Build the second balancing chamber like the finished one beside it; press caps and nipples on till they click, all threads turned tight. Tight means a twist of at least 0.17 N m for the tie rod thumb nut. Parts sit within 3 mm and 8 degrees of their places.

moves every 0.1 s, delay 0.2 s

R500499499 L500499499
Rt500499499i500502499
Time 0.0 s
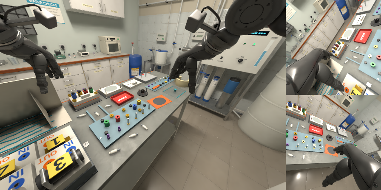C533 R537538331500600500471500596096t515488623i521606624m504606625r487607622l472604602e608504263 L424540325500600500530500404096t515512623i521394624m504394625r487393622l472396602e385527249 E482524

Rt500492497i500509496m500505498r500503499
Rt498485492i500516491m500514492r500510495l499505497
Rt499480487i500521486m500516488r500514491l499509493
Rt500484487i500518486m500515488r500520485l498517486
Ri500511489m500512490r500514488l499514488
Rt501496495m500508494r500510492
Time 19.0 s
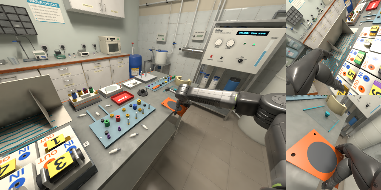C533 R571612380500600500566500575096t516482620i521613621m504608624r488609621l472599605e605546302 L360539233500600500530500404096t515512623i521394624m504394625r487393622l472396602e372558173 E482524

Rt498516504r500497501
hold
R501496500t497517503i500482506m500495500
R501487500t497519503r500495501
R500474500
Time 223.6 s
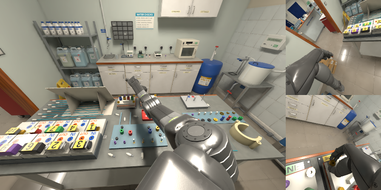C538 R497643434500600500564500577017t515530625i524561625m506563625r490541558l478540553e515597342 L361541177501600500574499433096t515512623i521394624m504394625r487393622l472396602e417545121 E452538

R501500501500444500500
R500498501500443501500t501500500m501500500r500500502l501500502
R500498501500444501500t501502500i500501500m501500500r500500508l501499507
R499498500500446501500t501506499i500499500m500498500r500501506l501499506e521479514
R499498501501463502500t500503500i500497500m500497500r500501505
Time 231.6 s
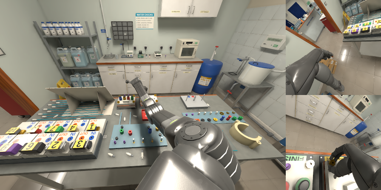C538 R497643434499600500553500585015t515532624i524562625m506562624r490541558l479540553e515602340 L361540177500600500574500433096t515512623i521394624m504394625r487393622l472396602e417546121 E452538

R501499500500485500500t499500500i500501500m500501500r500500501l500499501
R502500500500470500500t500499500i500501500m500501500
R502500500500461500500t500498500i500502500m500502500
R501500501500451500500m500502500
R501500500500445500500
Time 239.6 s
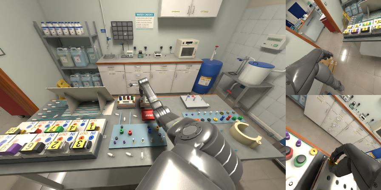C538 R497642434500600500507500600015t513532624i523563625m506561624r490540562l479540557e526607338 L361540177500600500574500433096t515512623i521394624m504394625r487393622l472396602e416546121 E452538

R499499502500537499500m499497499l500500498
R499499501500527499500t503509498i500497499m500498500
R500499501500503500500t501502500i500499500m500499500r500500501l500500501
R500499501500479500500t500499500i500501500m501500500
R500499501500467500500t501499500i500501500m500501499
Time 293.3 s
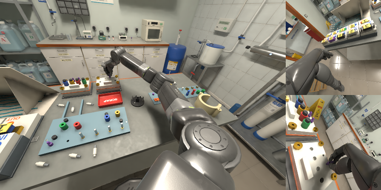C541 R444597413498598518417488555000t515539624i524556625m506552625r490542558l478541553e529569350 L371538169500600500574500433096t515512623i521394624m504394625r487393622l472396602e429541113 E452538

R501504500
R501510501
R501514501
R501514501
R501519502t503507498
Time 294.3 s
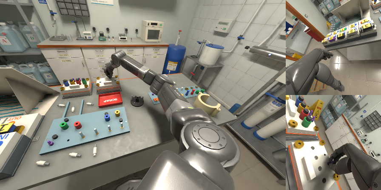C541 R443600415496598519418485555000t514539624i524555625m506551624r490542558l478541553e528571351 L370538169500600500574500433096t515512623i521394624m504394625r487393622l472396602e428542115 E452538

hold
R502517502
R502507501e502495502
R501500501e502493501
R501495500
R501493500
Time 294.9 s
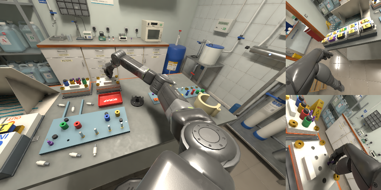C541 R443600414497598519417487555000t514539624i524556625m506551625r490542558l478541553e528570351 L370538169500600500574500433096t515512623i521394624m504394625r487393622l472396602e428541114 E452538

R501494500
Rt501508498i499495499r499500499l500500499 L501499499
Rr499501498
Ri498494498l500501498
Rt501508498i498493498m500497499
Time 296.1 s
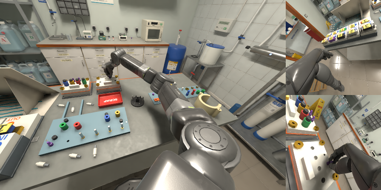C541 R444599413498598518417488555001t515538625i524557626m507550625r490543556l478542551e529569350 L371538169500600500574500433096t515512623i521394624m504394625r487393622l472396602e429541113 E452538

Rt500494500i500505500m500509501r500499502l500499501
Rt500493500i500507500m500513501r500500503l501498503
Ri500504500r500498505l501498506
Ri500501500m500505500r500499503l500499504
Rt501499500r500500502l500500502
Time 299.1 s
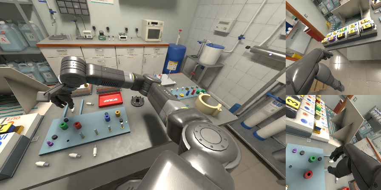C541 R419589321495600505402494521023t515528625i524566626m507565625r490540566l478539560e513570347 L371538169500600500574500433096t515512623i521394624m504394625r487393622l472396602e429541113 E452538

R487506449497493500500
R489518457498494500500e477508486
R491530466499496500500
R496532481499498500500
R499527492
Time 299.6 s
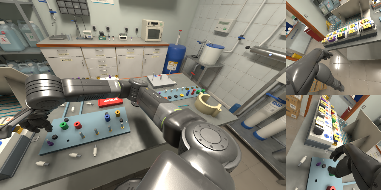C541 R412594295495600501401495510023t515528625i524566626m507565625r490540566l478539560e498573340 L371538169500600500574500433096t515512623i521394624m504394625r487393622l472396602e429541114 E452538

R500515499
R501505500
hold
hold
hold
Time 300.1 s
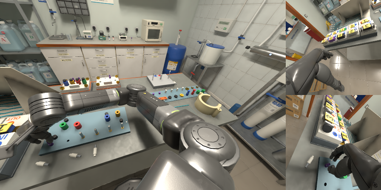C541 R411604291495600500401495509023t515528625i524566626m507565625r490540566l478539560e497579337 L371538169500600500574500433096t515512623i521394624m504394625r487393622l472396602e429541114 E452538

R501506501
R501513501t500504500i500495500m500497500
R501517501t500506500i500493500m500495500
R501514501t500506500i500493500m500495500
R500508501t500505500i499493499m500495500
Rt500505500i499493499m500495500
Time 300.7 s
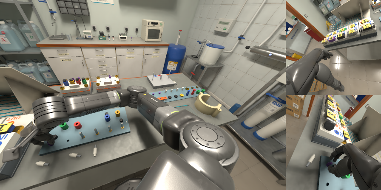C541 R411608292495600500401495509017t515531625i524562626m507563625r490540566l478539560e498582337 L371538169500600500574500433096t515512623i521394624m504394625r487393622l472396602e429541114 E452538

Rt500505500i500494500m500495500
Rt500501500i500495500m500495500
Rm500495500
Rt500505499m500499499
Rt501511497i499497499m499498498r500500499l501501499
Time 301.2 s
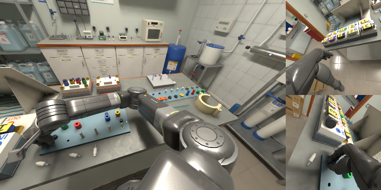C541 R410610292495600500401495509004t515536625i524554626m507556626r490540566l478539560e498583337 L371538169500600500574500433096t515512623i521394624m504394625r487393622l472396602e429541114 E452538

R501494501t501514496m499498498r500500497l501500497
R501484501t501512496i499496498m499496498l501500497
R501471502t501510497i499495498m500494498r500500497l501500497
R502461506i498494497m500494497r500500497l501501497e495476504
R504456515500501500500i498494498
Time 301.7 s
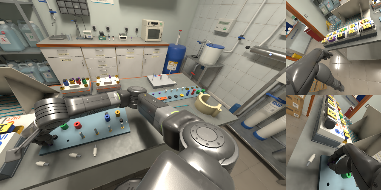C541 R411608292495600500401495509001t515539624i524553626m506556626r490540564l479539557e498581337 L371538169500600500574500433096t515512623i521394624m504394625r487393622l472396602e429541114 E452538

R506457527500503500500t501507498i499496499r500500497l500500498
R508466538500506501500r500501497l500500498
R510478547500508501500
R511488553501509501500l500501499
R511495554501509501500
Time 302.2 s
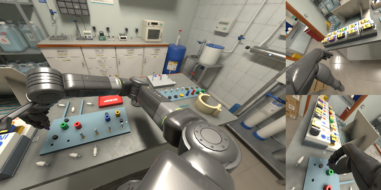C541 R413588302494600501401494513001t515538625i524552626m506556626r490540559l479540554e500570341 L371538169500600500574500433096t515512623i521394624m504394625r487393622l472396602e429541114 E452538

R511499554500509501500r500501499l500501499
R511500554500509501500e525498509
R512500554501509501500e524497508
R512500554501508501500e521497507
R511500553500508501500
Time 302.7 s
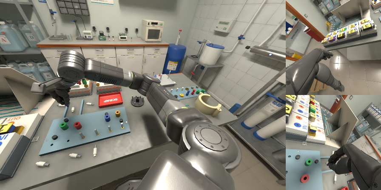C541 R418585330493600502405493529001t515538625i524552626m506556626r490541558l478541552e513569347 L371538169500600500574500433096t515512623i521394624m504394625r487393622l472396602e429541113 E452538

R511499553500508501500
R511499554501509501500
R512499555501509501500t501509497i498495498m500494497r499501499
R512500553501509501500
R512500554501509501500l500501499
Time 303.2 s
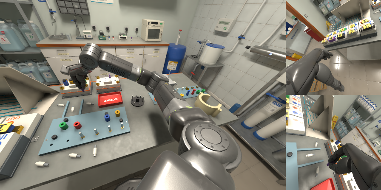C541 R424585357492600504410491543001t515538625i524552626m506556626r490542557l478541552e523568349 L371538169500600500574500433096t515512623i521394624m504394625r487393622l472396602e429541113 E452538

R511500553501508501500r500501499
R511499554501508501500
R511499553501508501500e497492500
R511499554501509501500e493490500
R511504550501508501500
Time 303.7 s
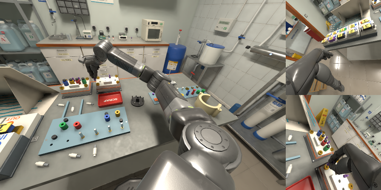C541 R430585385491599506418489556000t514538624i524551626m506556626r490543556l478542551e525567350 L371538169500600500574500433096t515512623i521394624m504394625r487393622l472396602e429541113 E452538

R510514544501507501500
R507521532501506501500
R503525516
R501519504
R501509500500500500500
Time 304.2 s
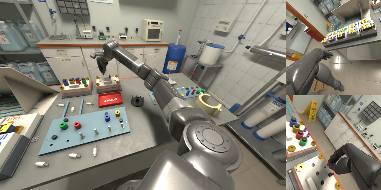C541 R435590409491599508426488567000t514538624i524551626m506556626r490543556l478542551e521565349 L371538169500600500574500433096t515512623i521394624m504394625r487393622l472396602e429541113 E452538

hold
hold
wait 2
R502501500
R502502499
R502502500
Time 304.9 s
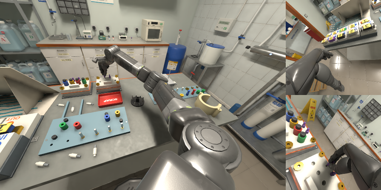C541 R435595410491599508427488567000t514538624i524551626m506556626r490543556l478542551e521568349 L371538169500600500574500433096t515512623i521394624m504394625r487393622l472396602e429541113 E452538

R502502500t502509497i499496498m500493496
R501503500
R501504500
hold
hold
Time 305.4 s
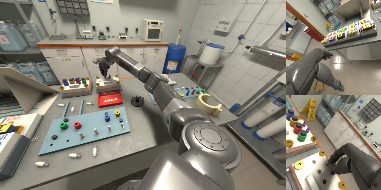C541 R435596410491599508427488567001t515538624i524552625m507556626r490543556l478542551e522568349 L371538169500600500574500433096t515512623i521394624m504394625r487393622l472396602e429541113 E452538

hold
hold
hold
R500505500
R500510500
R500514500
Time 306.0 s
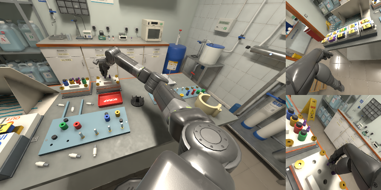C541 R435597410491599508427488567001t515538624i524552625m507556625r490543556l478542551e522569349 L371538169500600500574500433096t515512623i521394624m504394625r487393622l472396602e429541113 E452538

R501514501
R501520501
R501524502t502507498i499497499m499494497
R500525502t501508498i499496499m499495499r500500501l501499501
hold
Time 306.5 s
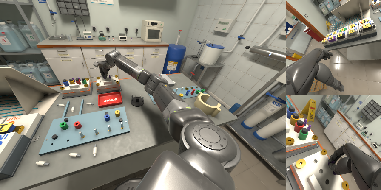C541 R434600411489599510427485567001t515538624i524551625m507556625r490543556l478542551e521571350 L371538169500600500574500433096t515512623i521394624m504394625r487393622l472396602e428542114 E452538

hold
hold
hold
R502513503r500499501l500500501
R502503502
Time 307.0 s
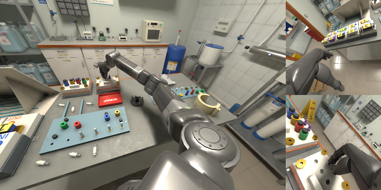C541 R434600412489599510427485567001t514537624i524551625m506556625r490543557l479541552e521571350 L370538170500600500574500433096t515512623i521394624m504394625r487393622l472396602e428541115 E452538

R502498502
R502495502
R502495501
hold
Rt501510497
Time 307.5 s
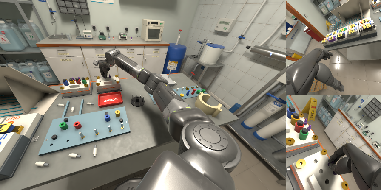C541 R435599410491599508427488567000t514538625i524551625m506555626r490542558l478541553e522570348 L371538169500600500574500433096t515512623i521394624m504394625r487393622l472396602e429541113 E452538

Rr500501499l500500499
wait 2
R501498502i498495498m500495497r500501498l500501499
R501499502t500505499i499498499m500497499r500500499
Rt500501500i501500500m500501500r500500501l500500501
Rt500499500i500501500l500499501
Rt500498500i500502500m500502500r500500501
Ri500503500m500503500
R502500501t500497500i500503500m500504500
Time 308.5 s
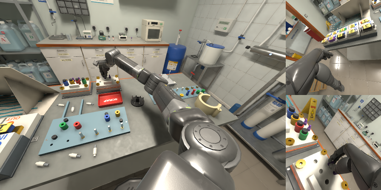C541 R435599410491599508427488567002t514537625i525552626m506556626r490543558l478541552e522570349 L371538169500600500574500433096t515512623i521394624m504394625r487393622l472396602e429541113 E452538

Rt500492499i501512500m500507500r500500502l501500502
Ri501512499r500500503l500500503
Rt501496499i499509499m500503499r500498505l501499505
Rt501500500i499502500r500499504l500499503
Ri499498501
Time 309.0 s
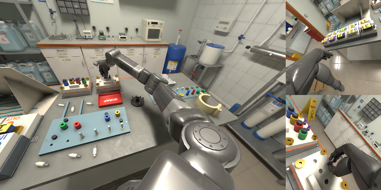C541 R435599410491599508427488567018t514530624i525562625m506563626r490543559l478541554e522570349 L371538169500600500574500433096t515512623i521394624m504394625r487393622l472396602e429541113 E452538

Rr500500502l500500502
R501491499
R503477496e503488502
R507470488500496500500t500498500i500502499m500502500r500499501l501500501e512487504
R513477477500488499500
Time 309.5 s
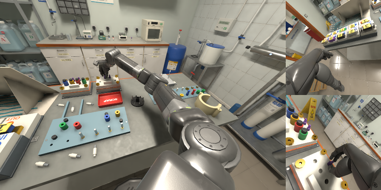C541 R435598410491599508427488567018t515530624i524563626m506564625r490541564l478540558e522570349 L371538169500600500574500433096t515512623i521394624m504394625r487393622l472396602e429541113 E452538

R518489467500482499500i500502500r500499501l501499501
R521494461500480499500
R522498458500479499500r500500501
R522499458499479499500
R522500458499479499500
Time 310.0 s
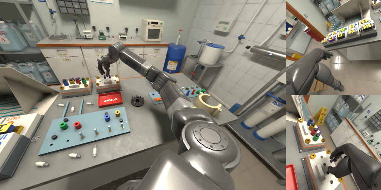C541 R442589397491599507414489550022t515528624i524566625m506566625r490540566l479539560e534568350 L371538169500600500574500433096t515512623i521394624m504394625r487393622l472396602e429541113 E452538

R522501457499479499500
R522500456499479499500e529499496
R522500458499480499500
R522499457499479499500
R522500457499479499500
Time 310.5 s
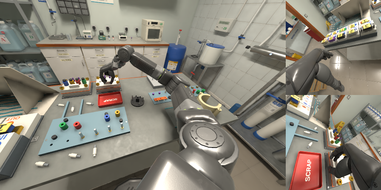C541 R453589374491599503402490515022t515528624i524565625m506566625r490540566l479539560e550570349 L371538169500600500574500433096t515512623i521394624m504394625r487393622l472396602e429541113 E452538

R521500458499479499500
R521500458499479499500
R521500458499479498500
R521500458500479498500
R521500457500479499500
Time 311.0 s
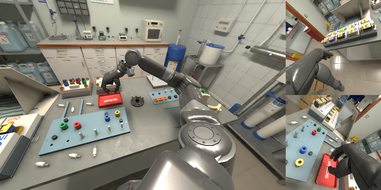C541 R464589352492600500403492479022t515528624i524565625m506566625r490540566l479539560e562570346 L371538169500600500574500433096t515512623i521394624m504394625r487393622l472396602e429541113 E452538

R521500457499479499500
R521500459499480499500e510495497
R520502460499480499500e508497497
R518508464499481499500e507499497
R515517468499483499500
